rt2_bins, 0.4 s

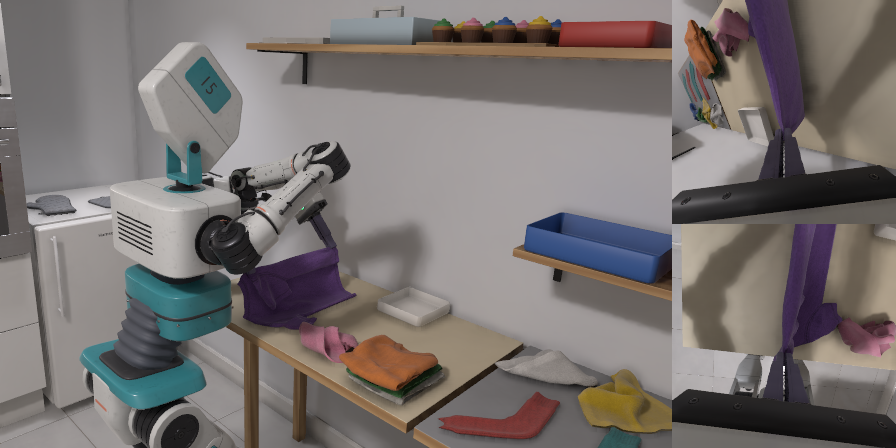R 274 9 935, 0 -8 -100, -1 -100 8, 3. L 612 13 933, 9 -64 -76, 9 77 -64, 4. Base. Camera -647 -1195 1514, 70 66 -28, 69 -72 4

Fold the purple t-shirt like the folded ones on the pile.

0 128 159 104 124 129 128 255 128 158 104 124 132 128 255 128 128 128
